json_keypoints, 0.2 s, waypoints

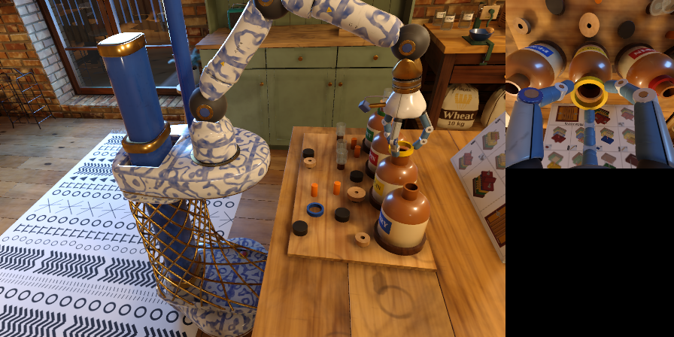R 603 -85 197, 11 -1 -99, 49 87 4, 52, tips 0 -35 146, 29 16 146, -29 17 146. Base. Camera 399 -843 657, -19 79 -58, 98 19 -8
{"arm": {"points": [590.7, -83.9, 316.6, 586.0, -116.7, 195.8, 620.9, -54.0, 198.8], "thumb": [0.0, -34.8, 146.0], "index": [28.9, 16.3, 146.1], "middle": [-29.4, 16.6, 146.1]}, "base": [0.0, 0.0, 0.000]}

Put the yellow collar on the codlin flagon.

{"arm": {"points": [591.6, -80.9, 315.2, 590.2, -108.8, 195.0, 617.9, -58.9, 196.7], "thumb": [0.0, -22.3, 143.0], "index": [13.3, 7.5, 140.6], "middle": [-13.8, 7.9, 140.5]}, "base": [0.3, -0.1, -0.001]}
